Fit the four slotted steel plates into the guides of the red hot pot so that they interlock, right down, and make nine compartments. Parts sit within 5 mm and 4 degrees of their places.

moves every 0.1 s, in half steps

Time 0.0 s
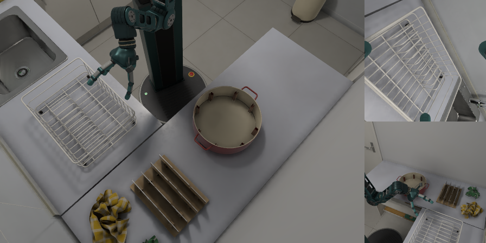C566 R430705378441561447419460544148t500416653i573542653m427542653e478705459

hold
R507498491500498500500t500506500i495497500m505497500
R519492477501492497500t500512500i490494500m510494500
R534486461502486495500t500511500i490494500m510494500
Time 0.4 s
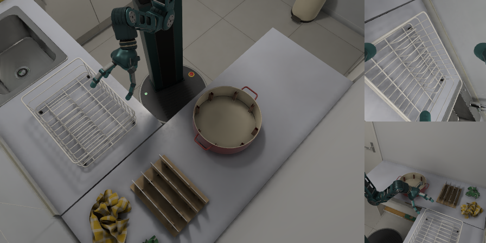C566 R433704375444562445417461540135t500424653i565538653m435538653e477704458

R547482445503482492500t500509500i491495500m509495500
R557478432503478492500t500506500i491495500m509495500
R563476426503474492500t500505500i491495500m509495500
R566474422503472490500t500505500i491495500m509495500
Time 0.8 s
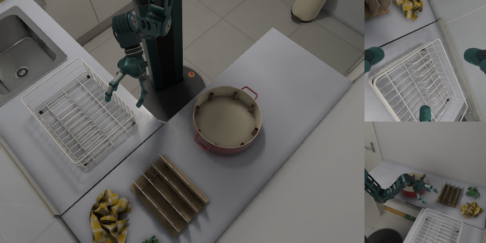C566 R446700360458566438410465524113t500433653i555532653m445532653e475701446

R568474422504472490500t500507500i491495500m509495500
R566474422504474490500t500508500i491495500m510495500
R565474420503474490500t500508500i490494500m510494500
R567474420503472490500t500508500i490494500m510494500
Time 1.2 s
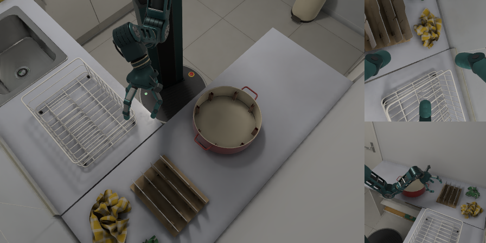C566 R462694342476571433404471504090t500442653i544525653m456525653e474693431

R567474420503472490500t500508500i490494500m510494500
R567474420503472490500t500508500i490494500m510494500
R566474422503472490500t500508500i489494500m511494500
R563474426503474490500t500511500i489494500m511494500
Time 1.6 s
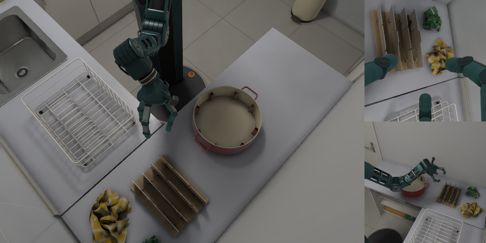C566 R477689325495574432404478483065t500452653i532519653m468518653e475681416

R559478432503476492500t500512500i489493500m511493500
R548482442502480493500t500512500i489493500m511493500
R535486458502486495500t500513499i490494499m507496499
R521490477501492497500t500513499i494497499m506497499
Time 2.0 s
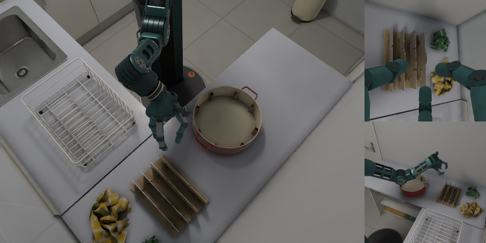C566 R487685313507575434406483470037t500467653i520511653m479512653e477668405

R508496493499496498500t500513500i497498500
R500500500t500501499i498499499
Rt500506497i488493495m512493495
Rt500503500i499500500m501499500
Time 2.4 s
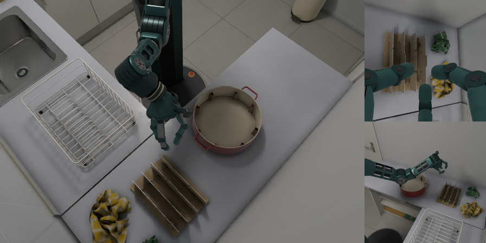C566 R488685313508575434406483469021t500476651i513508650m486508650e477667404

Rt500502501
Rt500501502
R502500499t500503499i497498499m503498499
R504500500t500511495i486492492m514492493 B500500498
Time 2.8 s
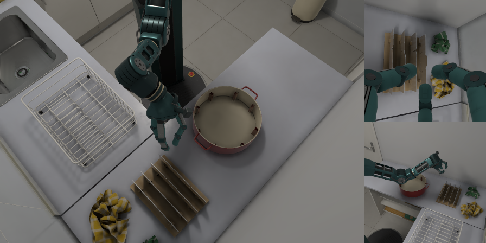C566 R488685313508575434406483470023t500478652i516509652m484509652e477667404

R509500501t500503499i498499499m502499499 B500500495
R511500500500498500500t500499502i505503502m495503502 B500500491
R513500501t500495503 B500500487
R518500502500496500500 B500500485
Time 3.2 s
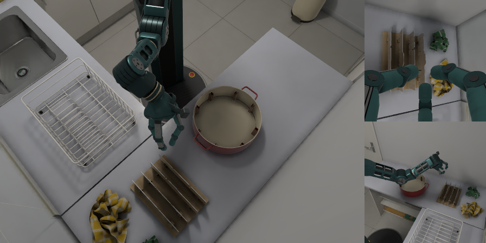C566 R485685313507575434406483471021t500480652i516509652m484509652e476667404

R524500501500496500500 B500500483
R535500501500494500500 B500500481
R541500501500494500500 B500500479
R543500500500492500500 B500500478
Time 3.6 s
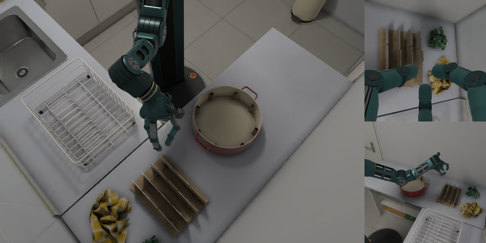C566 R482685313506575434405483473023t500480652i517510652m483510652e474667404

R548500501500492500500 B500500478
R550498502500492500500 B500500478
R552500501500492500500 B500500479
R552500501500492500500 B500500481
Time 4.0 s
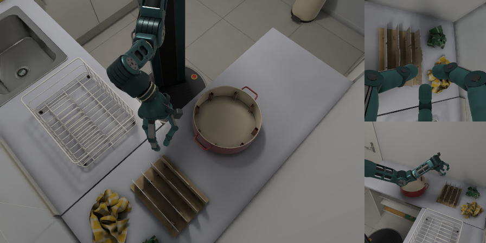C566 R481685313506575434405483473023t500480652i517510652m483510652e473668404

R549500500500492500500 B500500483
R548500501500492500500 B500500485
R541500501500494500500 B500500487
R535500501500494500500 B500500490
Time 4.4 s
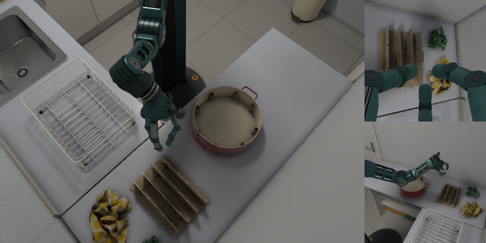C566 R483685313506575434405483472023t500480652i517510652m483510652e473668404

R529500502500494500500 B500500493
R526500500
R522498500500496500500
R518498502 B500500499
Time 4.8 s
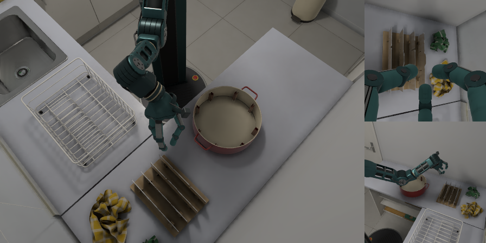C566 R486685313507575434406483470023t500480652i517510652m483510652e474669404

R513500501 B500500498
R507500502 B501500497
R505500502500498500500 B501500495
R507500502 B501500494
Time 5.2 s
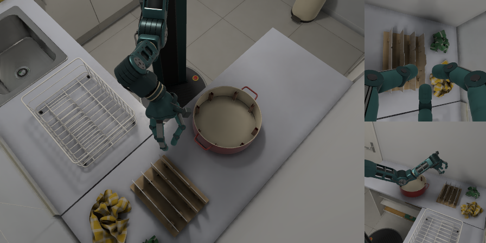C566 R486685313507575434406483470023t500480652i517510652m483510652e475669404

R509502501500498500500 B501500493
R512500504500498500500 B501500493
R515500505500498500500 B501500491
R519500503500496500500 B502500490
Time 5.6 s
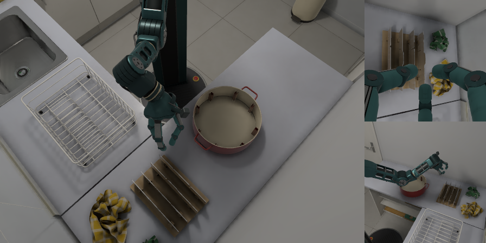C566 R485685313507575434406483471023t500480652i517510652m483510652e474669404

R519500503 B502500489
R521500505500496500500 B502500489
R526500505500496500500 B502500488
R527498504500496500500 B503500487
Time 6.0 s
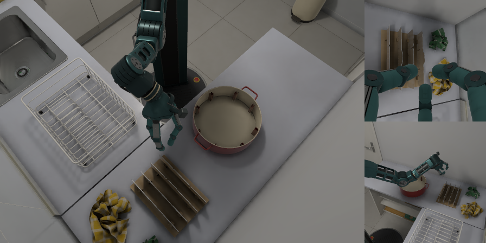C566 R484685313506575434406483471023t500480652i517510652m483510652e473670403

R528500506500496500500 B503500486
R530500505500494500500 B502500485
R532500505500494500500 B502500484
R533500506500494500500 B503500483
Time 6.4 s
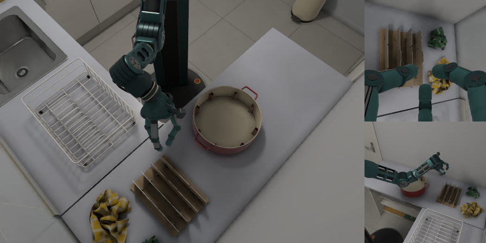C566 R483685313506575434406483472023t500480652i517510652m483510652e472671403

R537500507500494500500 B503500482
R540500508499494498500 B503500482
R542500507499494498500 B503500481
R543500506502492499500 B504500480
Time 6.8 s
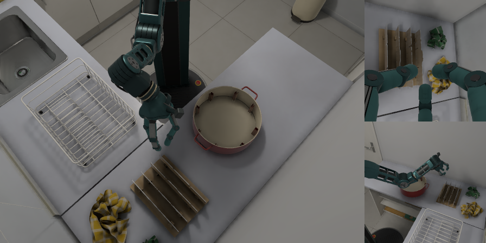C566 R482685313506574433405483473023t500480652i517510652m483510652e471673402

R543500506500492500500 B504500480
R546500508500492500500 B504500479
R548500507500492500500 B503500479
R549500509500492500500 B504500478
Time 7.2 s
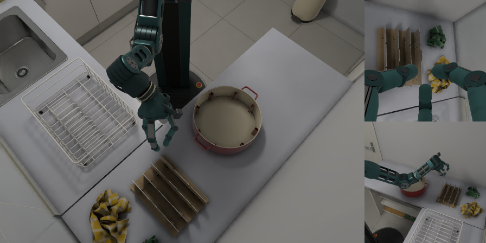C566 R481685313505575434405483473023t500480652i517510652m483510652e470674401

R551500510500492500500 B504500478
R550500508500492500500 B504500477
R552500507500490500500 B504500476
R553500509500490500500 B504500476
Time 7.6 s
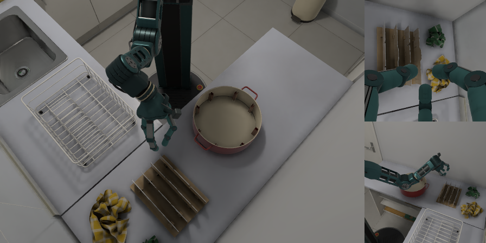C566 R480685313505575434405483474023t500480652i517510652m483510652e469675401

R555500508500490500500 B504500476
R555500508500492500500 B504500476
R557500508502492499500 B504500476
R557500508502490499500 B504500476
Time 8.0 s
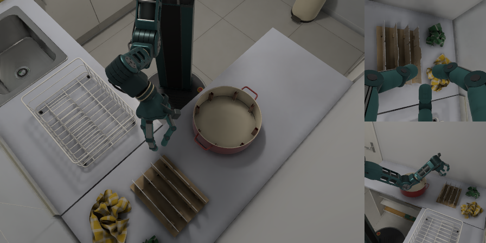C566 R479685313504575434405483474023t500480652i517510652m483510652e468676400

R557498508500490500500 B504500475
R558500509499490498500 B505500475
R558500509499490498500 B505500475
R557500508500490500500 B504500475
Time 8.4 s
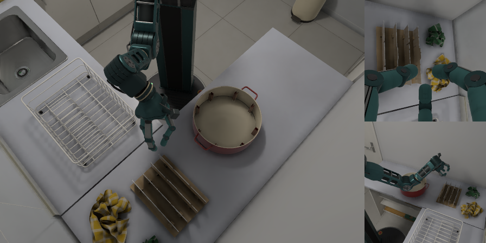C566 R479685313505575434405483475023t500480652i517510652m483510652e467678399

R559500509500490500500 B504500475
R559500509500490500500 B504500475
R559500509500490500500 B504500476
R559500507500490500500 B504500476
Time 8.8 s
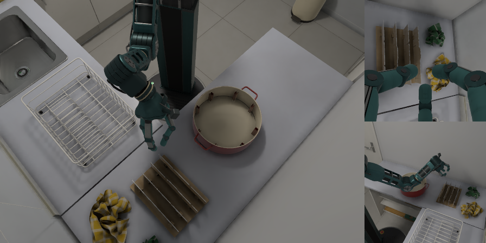C566 R479685313504575434405483475023t500480652i517510652m483510652e466679399

R559500507500490500500 B505500476
R557500508500490500500 B504500476
R555500508500490500500 B504500476
R555500508500490500500 B504500477
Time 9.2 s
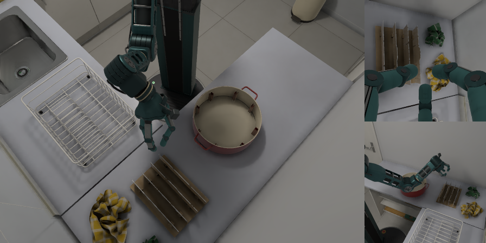C566 R478685313504575434405483475023t500480652i517510652m483510652e465679398

R556500510500490500500 B504500477
R555500508500492500500 B504500477
R554500507499492498500 B504500478
R554500507499490498500 B504500479
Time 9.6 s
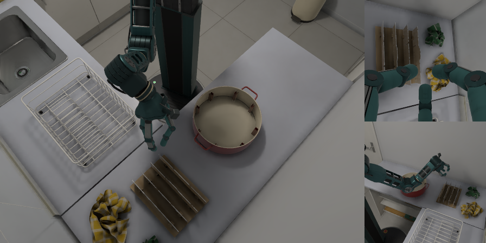C566 R479685313504575433405483475023t500480652i517510652m483510652e465680398

R552500507500490500500 B503500479
R550498506500492500500 B503500480
R550498506500492500500 B504500481
R548500507500492500500 B504500481
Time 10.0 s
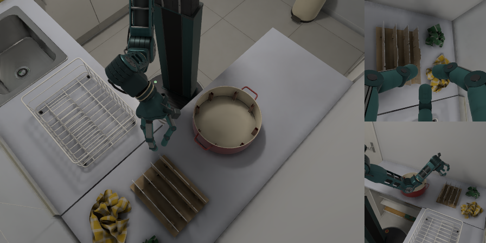C566 R480685313504574433405483474023t500480652i517510652m483510652e464681397

R545502506502492499500 B503500481
R543500505502492499500 B503500483
R543498505500492500500 B503500484
R543498506500494500500 B503500484
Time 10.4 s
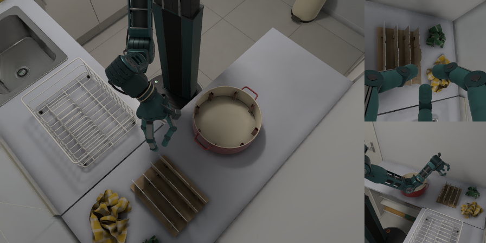C566 R480685312505575434405483474023t500480652i517510652m483510652e463681396

R539500506500494500500 B502500485
R536500505500494500500 B502500486
R535500506500494500500 B502500487
R532500505500494500500 B502500488
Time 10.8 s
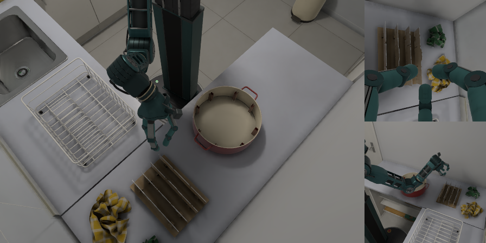C566 R481685313505575434405483474023t500480652i517510652m483510652e463681396

R529500503500494500500 B502500489
R529500503500494500500 B502500489
R527500504 B502500490
R525500503499496498500 B502500492
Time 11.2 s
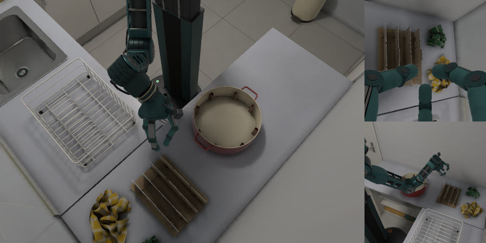C566 R481685313505575434405483474023t500480652i517510652m483510652e463681396

R522500502499496498500 B501500493
R520500503500496500500 B501500494
R516500502 B501500495
R516500502500498500500 B501500496
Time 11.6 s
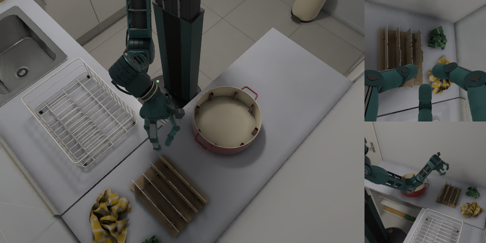C566 R482685313506575434405483473023t500480652i517510652m483510652e463681396

R512500502500498500500 B500500496
R509500501500498500500
R507500502500498500500
R507500502500498500500
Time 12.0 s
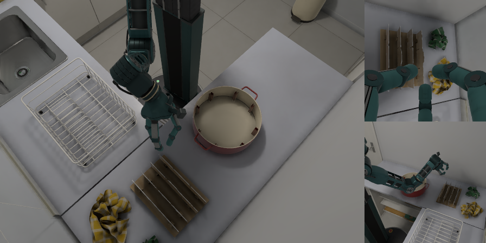C566 R484685313506575434405483472023t500480652i517510652m483510652e464682396

R506500500
hold
hold
hold
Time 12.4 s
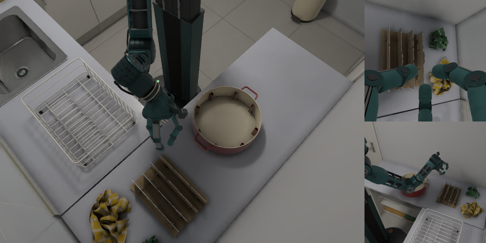C566 R484685313506575434406483472023t500480652i517510652m483510652e464681396

R503498497501496497500
R507498491501490497500
R511498485502484495500
R515496479503478492500
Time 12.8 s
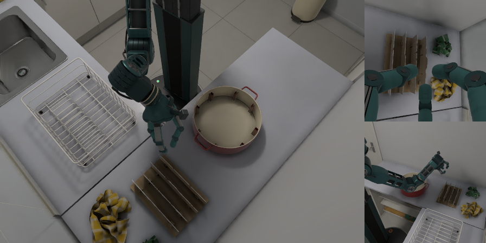C566 R487685310515576436408487463023t500480652i517510652m483510652e463679394

R518496476503474492500
R520496475503472490500
R520496475503472490500
R520494475504472490500
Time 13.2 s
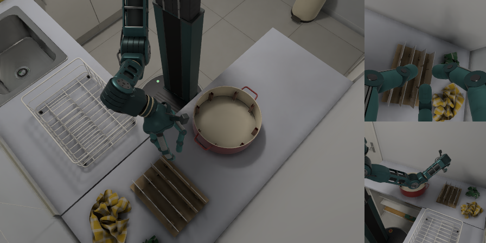C566 R491684306531575442416493446023t500480652i517510652m483510652e461671387

R518494476503474492500
R517496478503476492500
R515498483502482493500
R508498488500488496500
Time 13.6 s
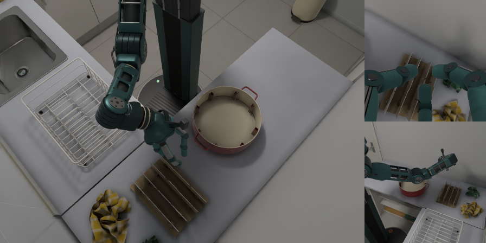C566 R496683301545574451427499432023t500480652i517510652m483510652e460660381

R504498494501494497500
hold
hold
hold
R500506500
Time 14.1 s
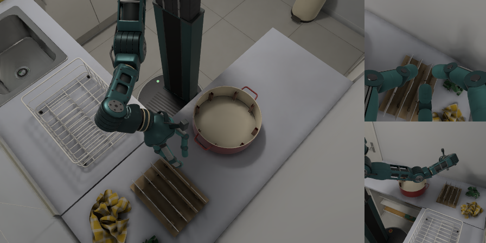C566 R496683300547574452428500430023t500480652i517510652m483510652e460657379

R500514500e500512500
R501524502e500524500
R501532502e500532500
R500538500e500536500
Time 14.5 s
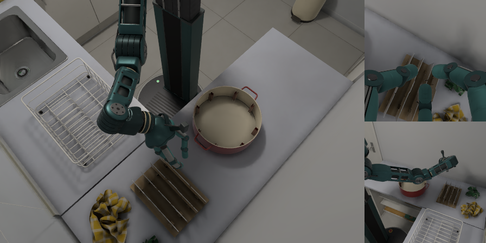C566 R496687300547574452428500430023t500480652i517510652m483510652e460661380

R500544500e500540500
R500542500e500538500
R500536500e500534500
R500532500e499532498
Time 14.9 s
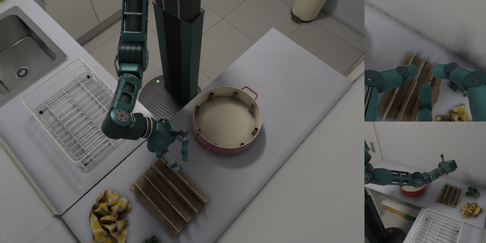C566 R496697300547574452428500430023t500480652i517510652m483510652e460670380

R500534500e499534498
R500534500e499536498
R500534500e499536498
R500534500e499536498
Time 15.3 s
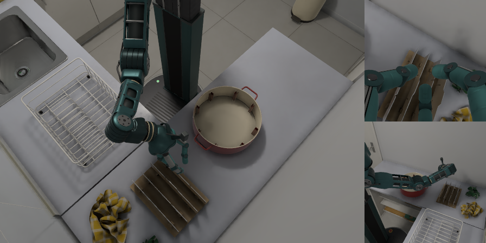C566 R496705300547574452428500430023t500480652i517510652m483510652e460678380

R498538501e500538500
R498538501e500538500
R500538500e500538500
R500536500e501536497
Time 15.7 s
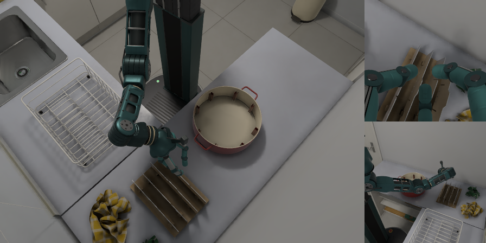C566 R496713300547574452428500430023t500480652i517510652m483510652e460686380

R500536500e500536500
R500534500e500534500
R500534500e500534500
R500534500e500536500
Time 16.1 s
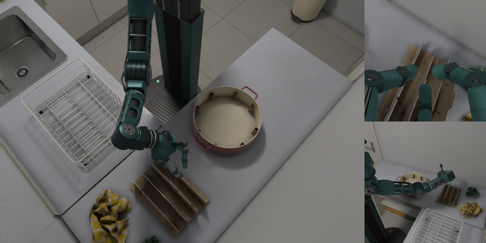C566 R496721300547574452428500430023t500480652i517510652m483510652e460694380

R500536500e499538498
R500538500e500540500
R501540502e500540500
R501538502e500538500
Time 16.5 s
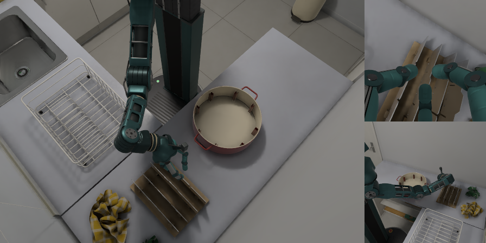C566 R496729300547574452428500430023t500480652i517510652m483510652e460702380

R500536500e500536500
R500534500e499536498
R500538500e499538498
R500538500e500538500
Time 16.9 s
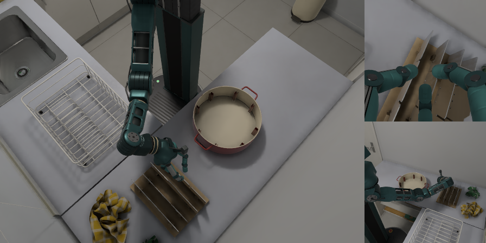C566 R496736300547574452428500430023t500480652i517510652m483510652e460711380

R500536500e500536500
R498534501e499534498
R498528501e499532498
R500518500e501526497
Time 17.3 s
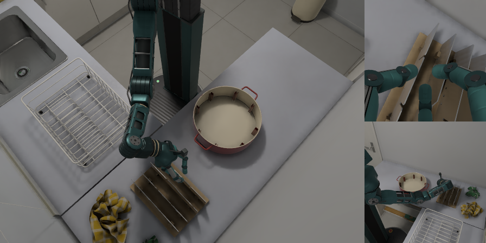C566 R496745300547574452428500430023t500480652i517510652m483510652e460718380

R500508500e501514497
hold
hold
hold
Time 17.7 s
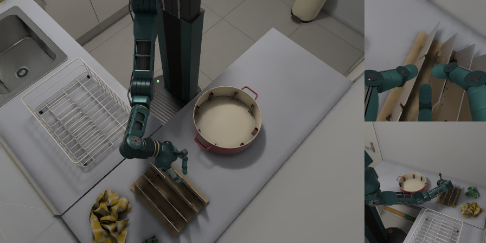C566 R496746300547574452428500430023t500480652i517510652m483510652e460720379

hold
R501522502t500503500i497498500m502499500
R499540503501500502500t500505500i496498500m503498500
R499546503
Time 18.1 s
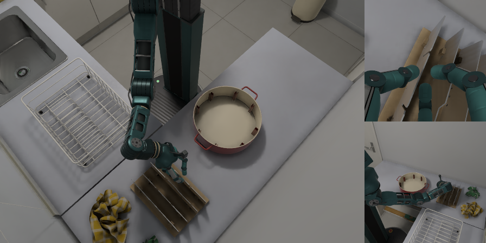C566 R496751301546575452428500430018t500483652i515508652m485509652e460722380

R500542500t500505500i496498500m504498500
R500534500t500505500i496498500m504498500
R500522500i496498500
R498512501t500505500i496498500m504498500
